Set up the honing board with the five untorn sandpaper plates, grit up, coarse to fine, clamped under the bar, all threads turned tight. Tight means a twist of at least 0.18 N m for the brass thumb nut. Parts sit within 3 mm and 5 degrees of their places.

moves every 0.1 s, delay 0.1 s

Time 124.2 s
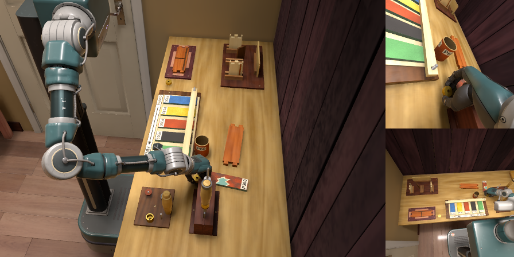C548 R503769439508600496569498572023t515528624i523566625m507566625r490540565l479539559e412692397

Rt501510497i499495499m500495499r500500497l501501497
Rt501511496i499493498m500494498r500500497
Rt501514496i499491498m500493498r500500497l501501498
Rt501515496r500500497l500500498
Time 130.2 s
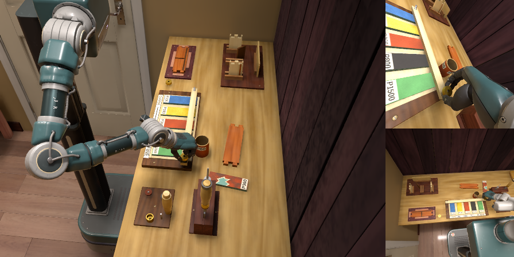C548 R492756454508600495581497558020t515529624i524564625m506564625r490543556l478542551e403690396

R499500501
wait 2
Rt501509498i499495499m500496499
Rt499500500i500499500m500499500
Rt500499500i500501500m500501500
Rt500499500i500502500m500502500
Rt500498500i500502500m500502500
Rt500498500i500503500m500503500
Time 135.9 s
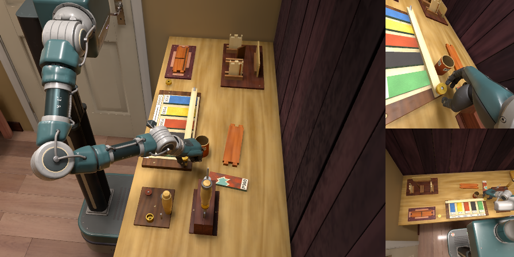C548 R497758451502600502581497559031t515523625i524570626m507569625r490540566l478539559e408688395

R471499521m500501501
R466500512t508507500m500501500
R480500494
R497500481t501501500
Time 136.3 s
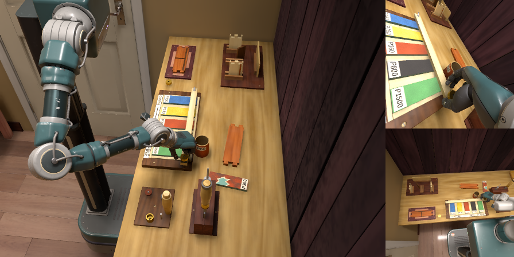C548 R488758458502600501581497558032t515522625i524570626m506570625r490540566l478539559e404689396

R515500475
R524501476t499499500
R526501491m499492499
R522499508
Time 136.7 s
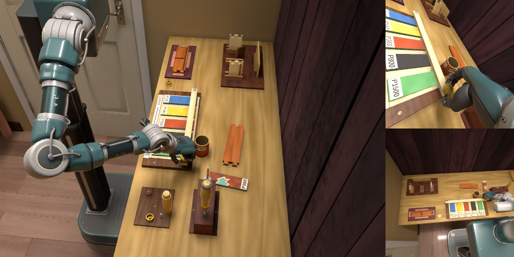C548 R492758451502600502581497559034t516524625i525573626m506572625r490540566l478539559e406684393

R504498524m500499500
R486499527
R470500521t503502500m500501500
R467499512t508506500
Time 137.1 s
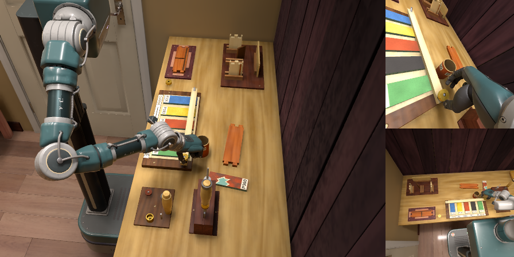C548 R493758456502600501581498558037t509517625i524570626m506570625r490540566l478539559e406690396

R480499494t505506500
R497500481t501501500
R515501475
R525501476t499499500
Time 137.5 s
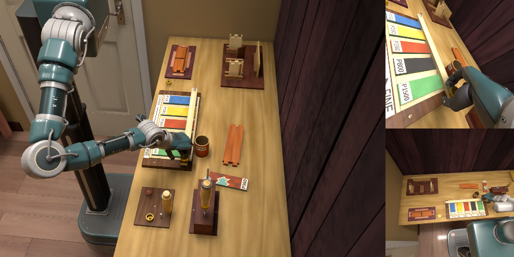C548 R487757455503600502581497559034t516524625i524570626m507577627r490540566l478539559e405684393

R527501490m499492498
R521500508
R504498524m500499500
R485498528
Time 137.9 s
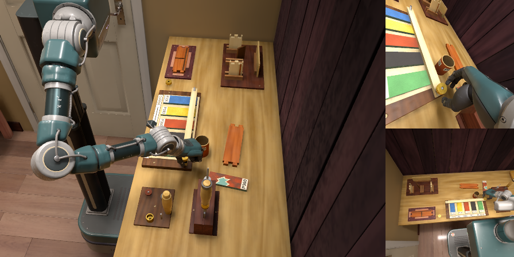C548 R497758452502600502581497558031t515523625i524570626m506569625r490540566l478539559e409689395

R470499521
R467499512t508506500m500501500
R480500494t504505499
R495500483t501502500
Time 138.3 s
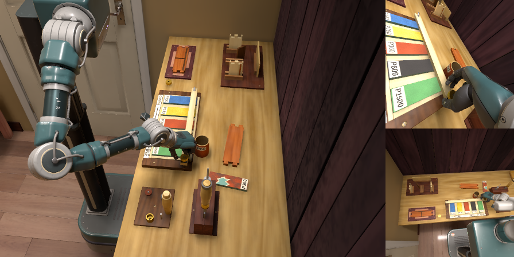C548 R488757458502600501581497558032t515522625i524570626m506570625r490540566l478539559e404688395

R503500484t499500500
Rm499496499
Rm499491498
Rm499489498
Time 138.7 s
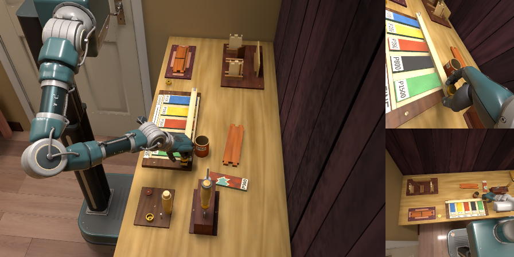C548 R488757454503600502581497559035t515524625i524570626m507578627r490540566l478539559e404683392

R497501499m499488497
R502501495m499486497
R514501486m499484496
R520501484m498484496
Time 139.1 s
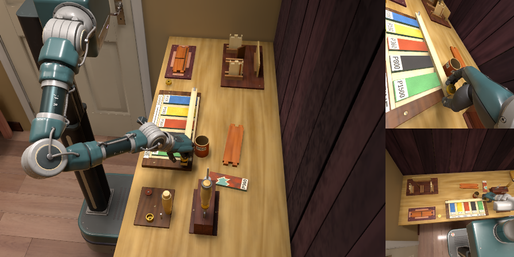C548 R489757453503600502581497559035t515524625i525571626m507576627r490540566l478539559e405683392

R515501494i498497499m499486496
R504500509i498496499m500501500
R494499517m501507502
R491499514m501508502
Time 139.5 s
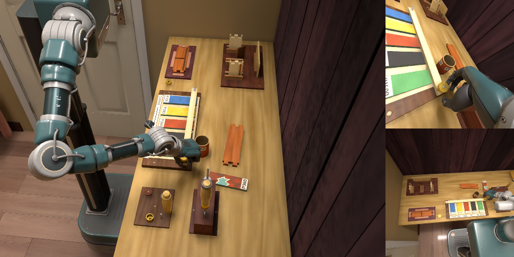C548 R494758451502600501581497558027t515524625i523570625m506562623r490540566l478539559e408685393

Ri501500501
R498499502i501501500m500502501
hold
hold
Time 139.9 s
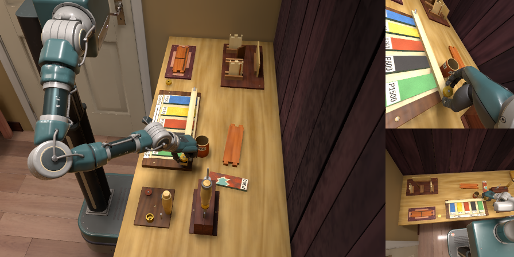C548 R492758454502600501581497558031t515524625i524570626m506570625r490540566l478539559e407686394

R494500510
R488500516
R484500515e489504503
R485499506
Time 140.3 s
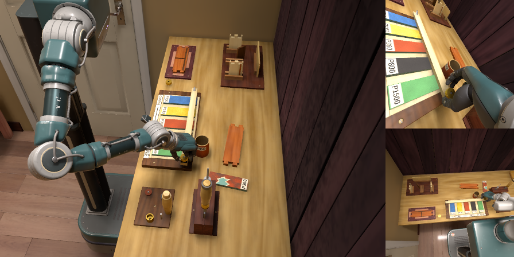C548 R490758457502600501581497558031t515524625i524570625m506570626r490540566l478539559e406688395

R492500493
R502500481
R515499476
R525500476
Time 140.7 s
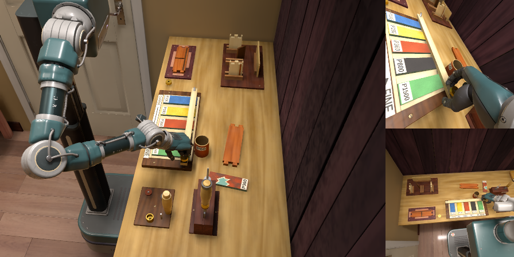C548 R487758456502600502581497559034t515524625i524570625m507575627r490540566l478539559e403685393

R527501490m499491498
R522500508i499496500m500497499
R504499525
R486499528m500501500
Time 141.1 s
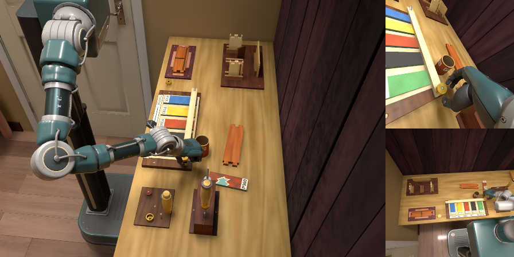C548 R496758451502600502581497559031t515523625i524571625m506569625r490540566l478539559e409687394

R470499521
R466499512t509506500
R480499494t505506499
R497500481t501502500
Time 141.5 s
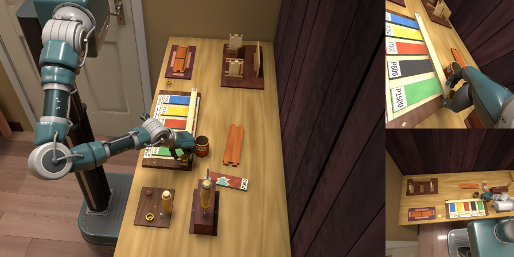C548 R488757458502600501581497558032t514522625i524570626m506570625r490540566l478539559e404688395

R515500475t499500500
R525501475
R527501490m499492498
R522500508i499496499
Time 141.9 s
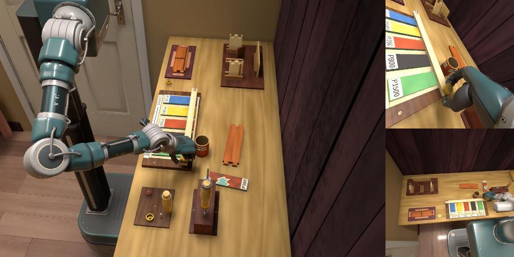C548 R492758451502600502581497559034t515524624i525574626m507572626r490540566l478539559e406683392

R504499525m500499500
R485499528m500501500
R470499521
R466499512t509506500
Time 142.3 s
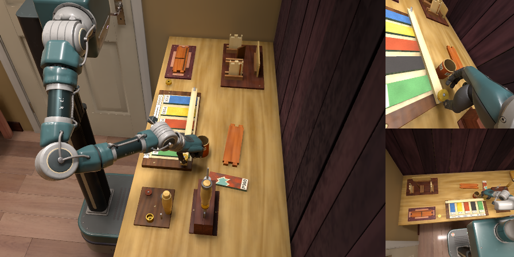C548 R495758455502600501581498558036t507518624i524570625m506570625r490540566l478539559e409689395

R480499494
R497500481t501501500
R515501475
R525501476m499496499
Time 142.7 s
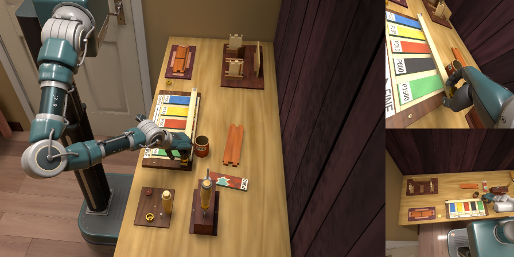C548 R487757455503600502581497559034t516524624i524569625m508577626r490540566l478539559e405683392

R527501490m499491499
R521500508m500497500
R504499525
R486498528m500501500
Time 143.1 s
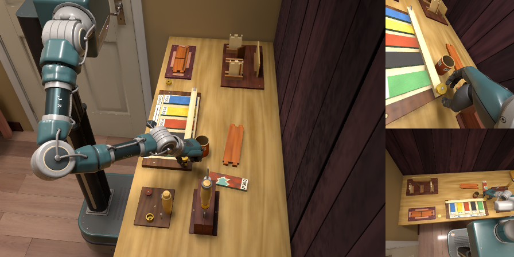C548 R496758451502600502581497559031t515523625i524570625m506569625r490540566l478539559e410686394

R471499521
R466499512t508507500
R479499494
R497500481t501501500
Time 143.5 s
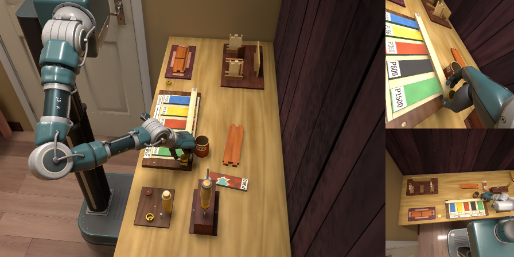C548 R488757458502600501581497558032t515522625i524570625m506570625r490540566l478539559e405687395

R515500475
R524501475t499499500m499496499
R520501488m498491498
R510500503m499497500
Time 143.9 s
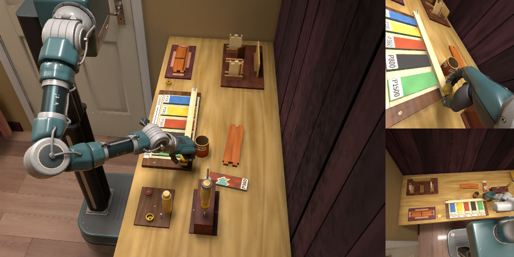C548 R493758450502600501581497559033t515523625i524573626m507571625r490540566l478539559e408683392

R497499515
R491498516m500501500
R492499510
hold
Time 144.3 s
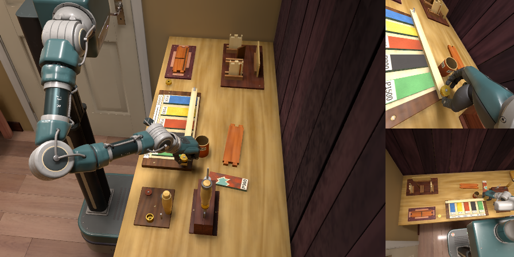C548 R492757454502600501581497558031t515523625i524570625m506570625r490540566l478539559e407685393

hold
hold
Re503494497
Re509487493
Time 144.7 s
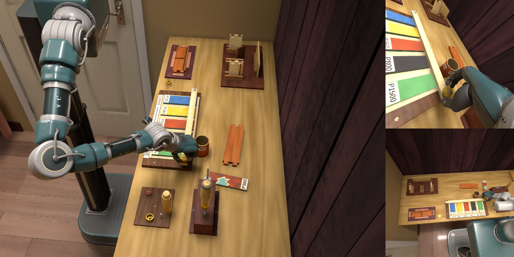C548 R492758454502600501581497558032t515523625i524570625m506570625r490540566l478539559e408685393

Re513481491
Re515480491
Re514481492
R499500501e514482493
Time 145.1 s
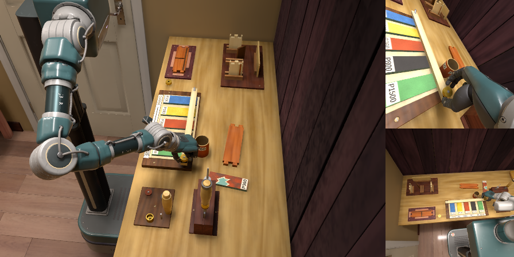C548 R492758454502600501581497559032t515523625i524570625m506570625r490540566l478539559e412680391

R499499500e513483494
Re512484495
Re511486496
Re511487497
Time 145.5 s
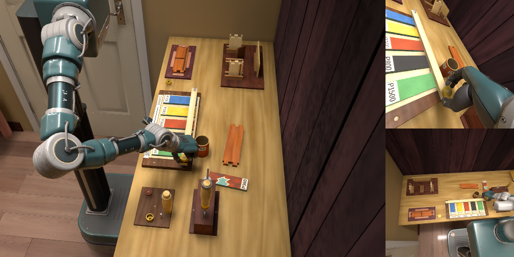C548 R492758454502600501581497559032t515523625i524570625m506570625r490540566l478539559e418672388

Re512486497
Re511486497
Re510488498
R498499502t500497500i500504500m501503500e508491499
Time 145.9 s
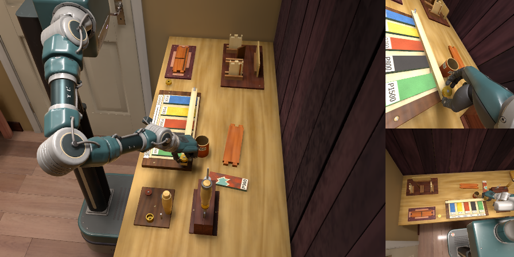C548 R492758454502600501581498559032t515523625i524570625m506570625r490540566l478539559e422669387

R495497506500501500500t500491500i500509500m501509500e504494499
R491495512500502500500t500488500i500513500m500513500
R484492524500503500500
R481490536500504500500
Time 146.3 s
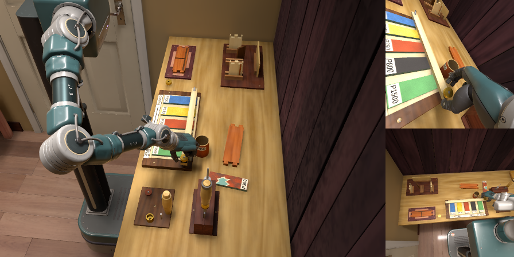C548 R490757456502600501582498558047t515516625i524578625m507578625r490540566l478539559e424666387

R481490548500505500500
R484493555500507500500
R487497559500508500500
R490500560500508500500e523547530
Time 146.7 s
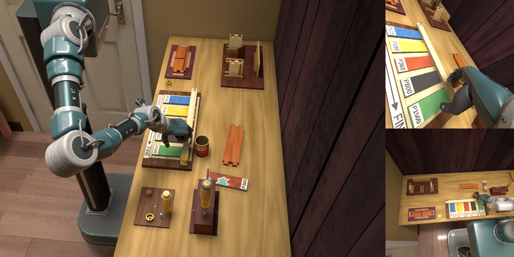C548 R484753473502600501586497552057t515511625i524583625m506584625r490540566l478539559e426676390

R493502561499507500500e525549537
R494503561499507499500e524549544
R494504561500508500500e520549550
R494505560500508500500e517545555
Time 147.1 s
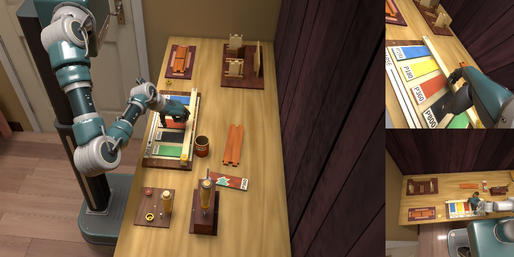C548 R481753497502600501591497542057t515511625i524583625m506584625r490540566l478539559e435696405

R495505560500508500500e515541559
R495505560500508500500e512536562
R495504560500508500500e509531564
R494504560499508500500e505525566
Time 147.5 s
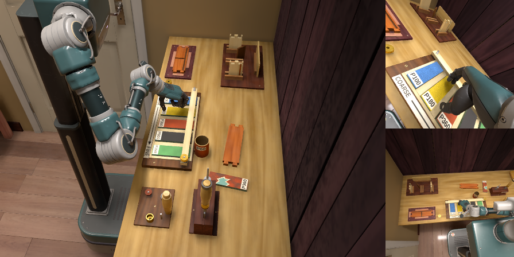C548 R479755523502600501595498530057t515511625i524583625m506584625r490540566l478539559e443716435

R493503561499508499500e502520567
R492503561500507499500e500515566
R491502560500507500500e498510564
R490502558500506500500e498504561
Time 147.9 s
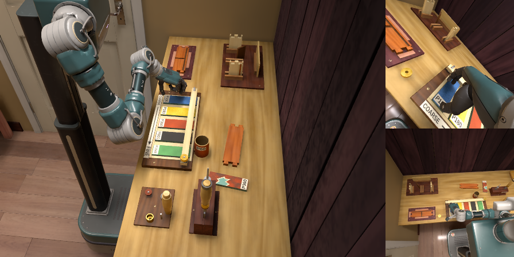C548 R477757544502600501598497520057t515511625i524583625m506584625r490540566l478539559e443722456

R490503552500506500500e500499555
R491505545500505499500e499497545
R493508534501503500500e497497534
R494511524501502500500
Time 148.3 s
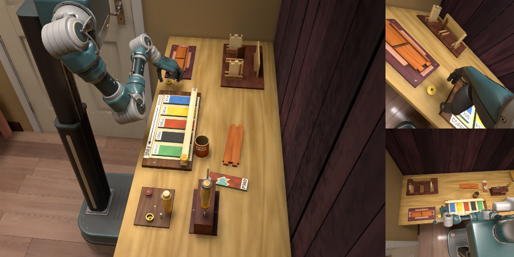C548 R474758566502600500599498512057t515511625i524583625m506584625r490540566l478539559e443722479

R496511513
R497508506
R498505501
hold
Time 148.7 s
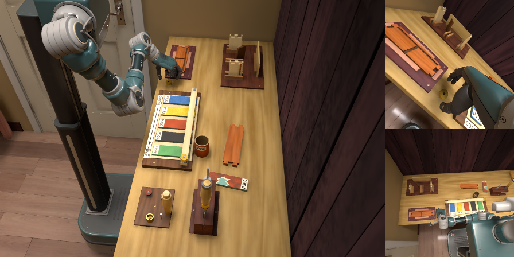C548 R472762573502600501599498510057t515511625i524583625m506584625r490540566l478539559e441722485

hold
hold
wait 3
R499499499
hold
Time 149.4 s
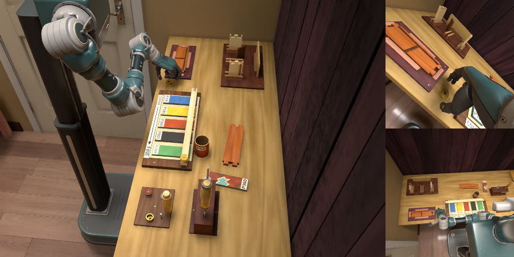C548 R472762573502600501599498510057t515511625i524583625m506584625r490540566l478539559e441722485

hold
hold
R499503500t500505500i500496500m500497500
R498507500t500510500i500491500m500491500
R498510499499500500500t500513500i500488500m500488500
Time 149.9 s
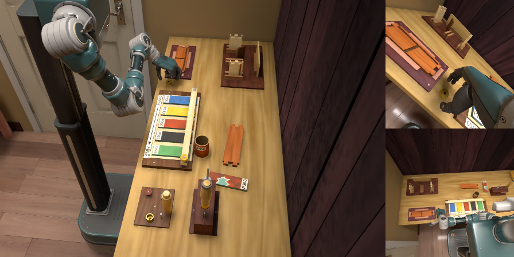C548 R472763572502600501599498510049t515515625i524579625m506580625r490540566l478539559e440722485

R498511499t500511500i500488500m500488500
R498510500t500511500i500488500m500488500
R498508501t500502499i500499500m500499500
R499505500t501512497i499495499m500495498r500500498l501500498
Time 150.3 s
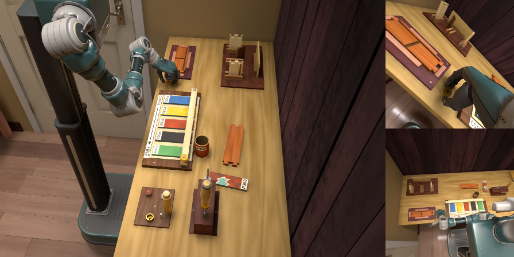C548 R472767572502600500599498510024t515527625i524566625m506567625r490540566l478539559e439722485

R499503500t502521493i498490497m500491496r500500497
Rt503527490i498486496m500486495r500500497l501500497
Rr500500497
Rt502524491i499487496r500500497l501500498
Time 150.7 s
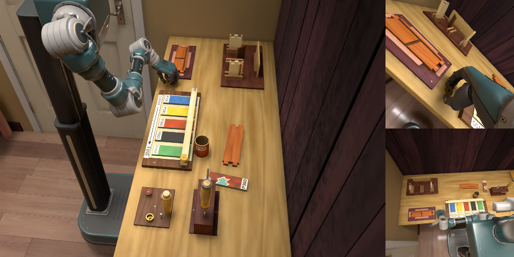C548 R472768572502600500599498510019t515531623i523565625m506566624r490540563l479539557e439722485

Rr500500497l500500498
Ri498487496r500500497l500500498
Rr500500497l500500498
hold
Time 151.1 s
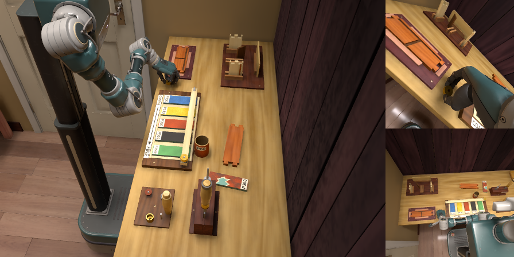C548 R472768572502600500599498510019t515531623i524565625m506566624r490540559l479539553e439722485

Rt502523492i498488497r500501498l500501498
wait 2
R500497500t502521492i498489496m499489496r499501499l500501499
R500494500i498490496
R499487500t502520493l500501499
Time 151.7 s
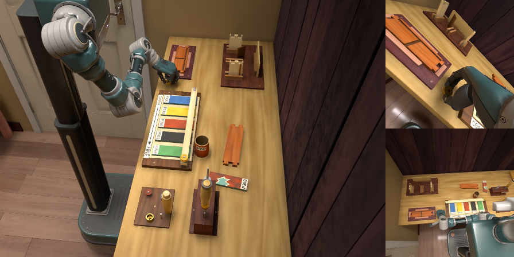C548 R472767572502600500599498510019t515531623i524564625m506566624r490541557l478541552e439722485

R498482500m500490496r500501499
R499480500t502521493m501489496e506497501
R499483501
R499488501t502522492i497489497r500501499
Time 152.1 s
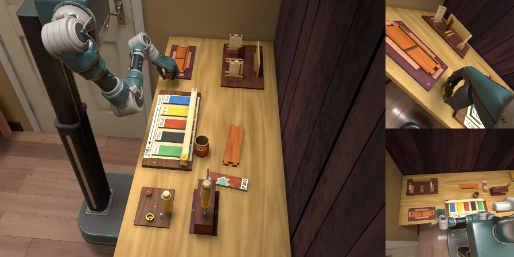C548 R472761572502600501599498510019t515531624i524564625m506566625r490542556l478541551e440722485

R499493500
R499496500
hold
hold
